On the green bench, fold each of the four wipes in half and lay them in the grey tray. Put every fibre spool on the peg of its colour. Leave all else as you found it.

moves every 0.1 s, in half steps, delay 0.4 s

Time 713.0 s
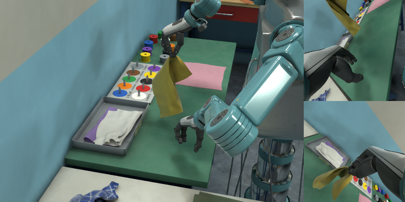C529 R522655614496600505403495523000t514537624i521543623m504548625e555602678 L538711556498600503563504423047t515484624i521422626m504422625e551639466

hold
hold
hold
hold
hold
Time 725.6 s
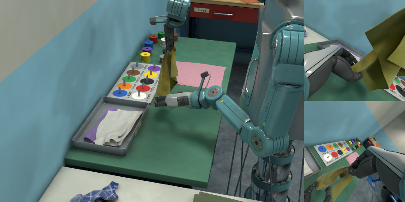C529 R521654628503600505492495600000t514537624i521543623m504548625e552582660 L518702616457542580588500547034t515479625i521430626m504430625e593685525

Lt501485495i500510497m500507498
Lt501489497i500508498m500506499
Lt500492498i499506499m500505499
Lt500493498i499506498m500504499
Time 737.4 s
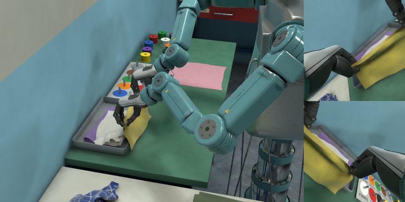C529 R493702620483598505404483522000t514537624i521543623m504548625e550617668 L483703574483598505596517477000t517459622i521445625m505445624e549665501

R465514508 L470514508
R465516508 L470514508501500498500
R467516509501500498500 L468514507
R466514506 L467512509
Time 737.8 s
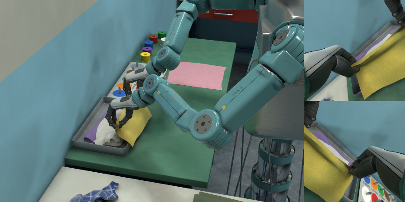C529 R485705622484599504404483522000t514537624i521543623m504548625e549620665 L476707576484599504596517477000t517459622i521445625m505445624e546663505

R466514506498500499500e501526487 L468512507
R467514509e504534491 L470512508498500499500
R469514510500500500500e505534489 L470512508
R470514508 L472510509
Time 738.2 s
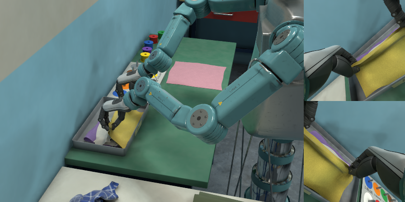C529 R478709623485599504404484522000t514537624i521543623m504548625e548623662 L470710577485599504596516477000t517459622i521445625m505445624e543662510

R472512507500500500500 L473510505501500498500
R478508505 L479508503
R483508503 L483506503
R488506503500500500500 L488504503
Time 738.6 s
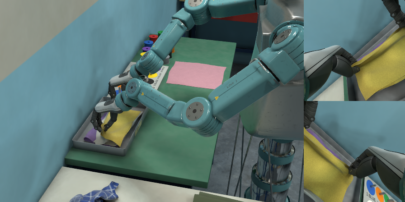C529 R471712625485599504404485522000t514537624i521543623m504548625e549629659 L463713579486599503596515477000t517459622i521445625m505445624e541660516

R490504502 L492502503
R493502501 L495500502
hold
hold
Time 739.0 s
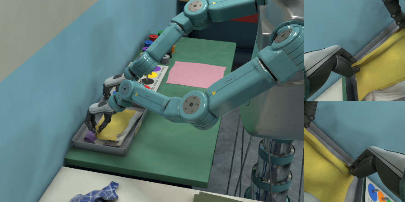C529 R466714626486599504404485522000t514537624i521543623m504548625e549632655 L458714580487599504596514477000t517459622i521445625m505445624e539658521

hold
Rt503521492i498490495m501492496 Lm500505498
Rt503514495i500499499m500499498 L500502500t500492497i499506497m500501499
Rt502499499i501512502m500511500 Lt499506501i500495500m500492501
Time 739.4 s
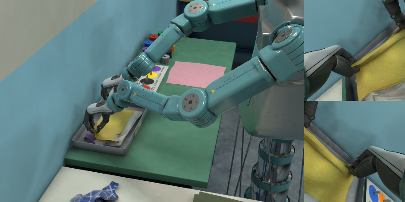C529 R465715626486599504404485522000t514537624i521543623m504548625e548633653 L457715580486599504596514477000t517459622i521445625m505445624e538657522

Rt501489500i500523502m500514499 Lt499515502i500488500m500487501
Rt501486501m500518500 Lt499517502i500487501m500488501
Rt500489501i499514501 Lt499511501
Rm500506501 Li500497500
Ri500502500 Lt500501500
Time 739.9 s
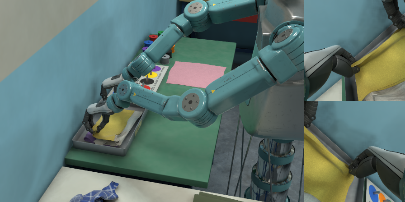C529 R465715626486599504404485522000t515538623i522550625m504554625e548633653 L457715580486599504596514477004t516461623i521443625m505441625e538657522

hold
hold
L500498500
R500492500 L500492500
